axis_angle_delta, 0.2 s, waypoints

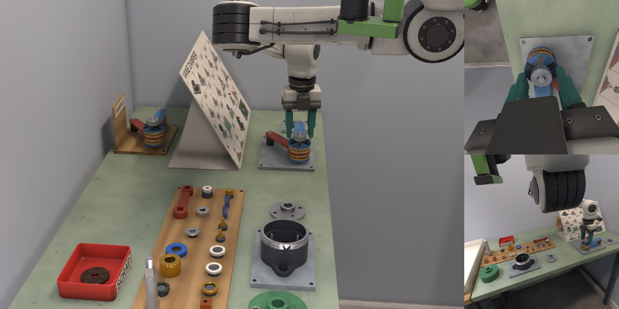R 639 -252 954, 0 0 -100, 91 41 0, 46. Base. Camera 261 1188 1603, 33 -84 -44, -93 -37 0

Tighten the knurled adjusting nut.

position: -0.1 0.1 1.6; rotation: 0.06 -0.01 1.00 0.3
base: 0.0 0.0 0.0
